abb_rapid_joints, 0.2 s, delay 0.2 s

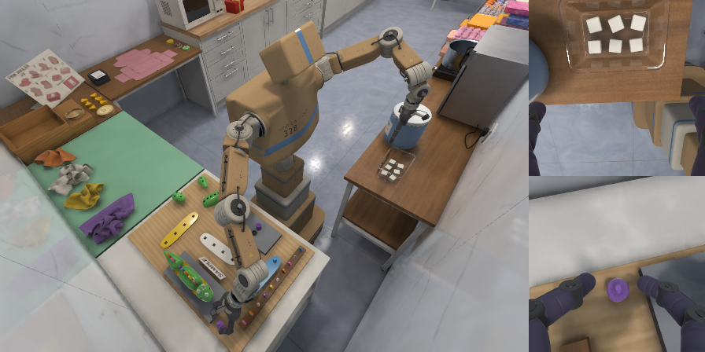R joints 81 56 -121 41 -64 -13 -81, 312 -765 884, -17 -59 -79, -96 28 0, 38, tips 0 -28 146, 0 26 147. L joints 123 38 -127 89 -74 25 -134, 431 358 1042, 0 0 -100, 0 -100 0, 126, tips 0 75 146, 0 -74 147. Torso joints 551. Base. Camera 583 -723 1915, -44 43 -79, 76 65 -7
T_ROB_R: MoveAbsJ [81.1,56.2,-121.3,41.0,-63.7,-13.0,-80.8], vmax, fine, tool0;
T_ROB_R: g_MoveTo 37.6;
T_ROB_R: Set_thumb [0.0,-27.7,146.4];
T_ROB_R: Set_index [0.0,26.5,147.0];
T_ROB_L: MoveAbsJ [122.6,38.1,-127.0,88.7,-74.5,25.0,-134.1], vmax, fine, tool0;
T_ROB_L: g_MoveTo 126.1;
T_ROB_L: Set_thumb [0.0,74.6,146.0];
T_ROB_L: Set_index [0.0,-74.1,146.5];
Set_torso [550.6];
Set_base [0.0,0.0,0.0];

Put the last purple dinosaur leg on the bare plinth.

T_ROB_R: MoveAbsJ [81.3,56.4,-121.2,41.9,-64.1,-13.5,-80.3], vmax, fine, tool0;
T_ROB_R: g_MoveTo 37.4;
T_ROB_R: Set_thumb [0.0,-27.8,146.4];
T_ROB_R: Set_index [0.0,26.6,147.0];
Set_base [0.1,0.0,0.0];
